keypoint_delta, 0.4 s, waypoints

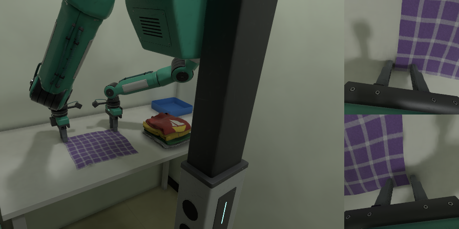R -263 589 1162, 1 100 -1, -58 2 82, 38. L -468 589 1018, 4 100 4, 59 1 -81, 38. Base. Camera 603, 3 38 92, 100 -9 0

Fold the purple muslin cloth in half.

R503504497493500508505500491 L502503498494500507506501491 B500500500
